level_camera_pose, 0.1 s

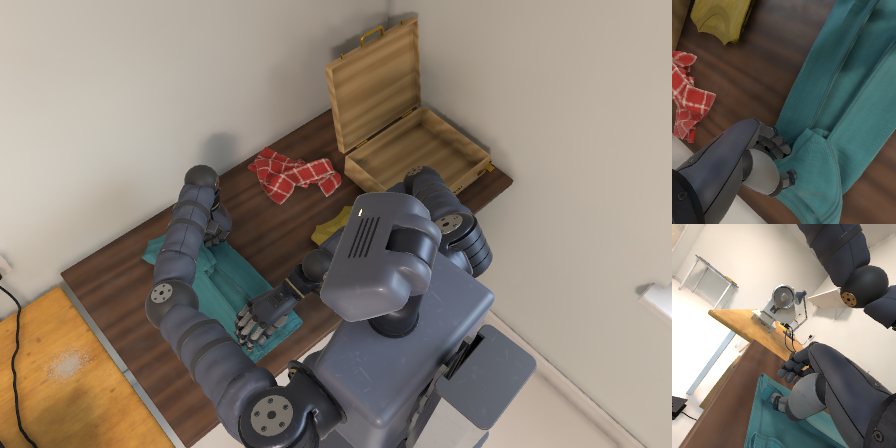R -136 1224 521, -43 82 -38, -62 -57 -54, 24, tips 15 27 124, 21 66 125, 4 67 125, -13 67 121, -27 69 109. L -286 1211 779, -59 80 -14, -75 -60 -28, 24, tips 15 -27 124, 21 -66 125, 4 -66 125, -13 -67 121, -28 -69 109. Base. Camera 1266, 3 82 57, 100 -4 0
R466806380457582462438443446024t500500500i500500500m500500500r500500500l500500500 L429803445441580486425440472024t500500500i500500500m500500500r500500500l500500500 B500500500

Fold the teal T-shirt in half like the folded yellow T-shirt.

R468805382462586467435449443025t500500501 L431800446447584488422446468024t500501501
